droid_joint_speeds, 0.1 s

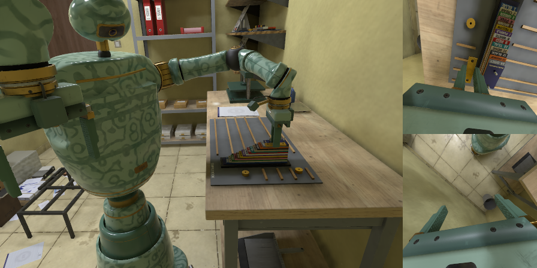R joints 135 67 -101 113 164 -136 99, 386 -334 283, 0 0 -100, 0 100 0, 110. L joints 111 38 -108 84 132 -99 106, 551 239 125, 0 0 -100, -54 84 0, 17. Torso joints 333. Base. Camera 753 -461 463, -53 75 -40, 82 56 -5

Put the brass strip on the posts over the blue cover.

[0.00, 0.00, 0.00, 0.00, 0.00, 0.00, 0.00, 0.00, 0.06, 0.27, 0.01, 0.08, 0.03, -0.11, -0.13, 0.92, 0.000, 0.000, 0.000, 0.00]
